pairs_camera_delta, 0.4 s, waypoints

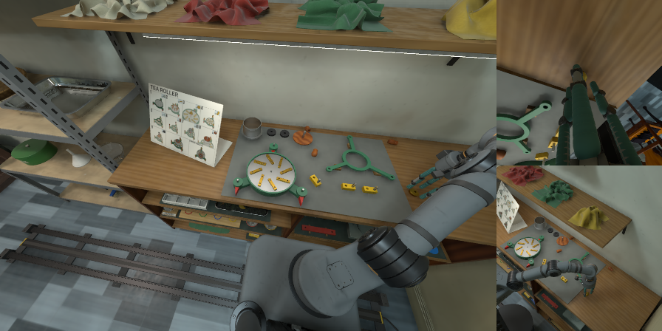R 743 104 719, 0 59 81, 86 41 -30, 49. Base. Camera 675, 0 -59 -81

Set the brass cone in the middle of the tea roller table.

position x=+0 y=+10 z=+14 rotation rx=+0.0 ry=+0.2 rz=+0.2 | base forward=+0 left=+0 turn_left=+0.0
